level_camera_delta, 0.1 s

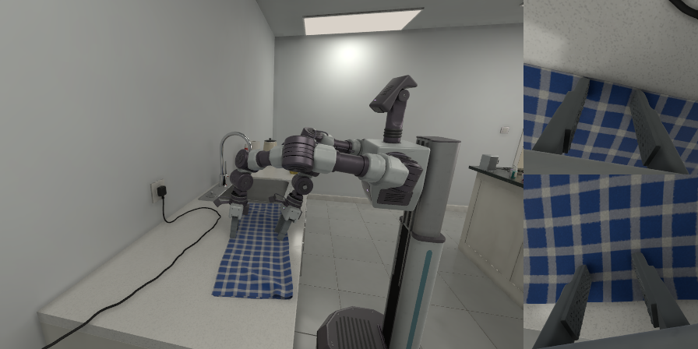R 70 469 830, -37 93 -5, -12 1 99, 50. L -107 471 847, -14 99 1, 6 0 100, 49. Camera 1387, 0 26 97, 100 -1 0

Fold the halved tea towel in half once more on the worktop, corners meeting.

R500505500500500500501 L500506499500500499501
